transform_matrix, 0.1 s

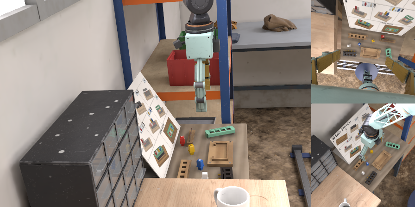R 624 160 255, 0 0 -100, 0 -100 0, 176. Camera 501 1430 804, 20 -90 -39, -98 -18 -10
matrix: 1.000 -0.002 0.000 0.624 -0.002 -1.000 0.000 0.160 0.000 0.000 -1.000 0.255; gripper: 0.176

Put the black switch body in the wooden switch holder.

matrix: 0.997 -0.074 0.000 0.618 -0.074 -0.997 0.000 0.168 0.000 0.000 -1.000 0.234; gripper: 0.136
